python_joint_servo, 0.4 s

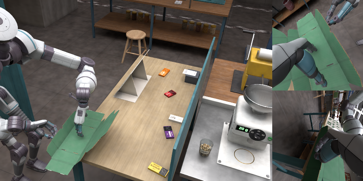R joints 4 14 -2 143 44 -64 -96, 482 -120 829, 80 2 -60, -3 100 0, 3, tips 21 46 153, 29 70 155, 6 69 154. L joints 81 36 -67 110 66 -85 -14, 604 50 830, -5 37 -93, -17 91 37, 119, tips 21 14 152, 30 -130 153, 3 -137 153. Torso joints 441. Base. Camera 1396 -1085 2135, -27 75 -60, 93 36 3
right.servo_j([0.076, 0.244, -0.026, 2.488, 0.771, -1.121, -1.682])
right.gripper.move(0.003)
right.move_thumb(0.021, 0.046, 0.153)
right.move_index(0.029, 0.070, 0.155)
right.move_middle(0.006, 0.069, 0.154)
left.servo_j([1.422, 0.624, -1.162, 1.923, 1.157, -1.483, -0.242])
left.gripper.move(0.119)
left.move_thumb(0.021, 0.014, 0.152)
left.move_index(0.030, -0.130, 0.153)
left.move_middle(0.003, -0.137, 0.153)
torso.move(0.441)
base.move(0.000, 0.000, 0.000)

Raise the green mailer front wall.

right.servo_j([0.334, 0.243, -0.050, 2.394, 0.775, -1.380, -1.474])
right.gripper.move(0.004)
right.move_index(0.029, 0.070, 0.154)
right.move_middle(0.005, 0.071, 0.155)
left.servo_j([1.427, 0.608, -1.182, 1.901, 1.155, -1.510, -0.241])
left.move_middle(0.006, -0.145, 0.152)
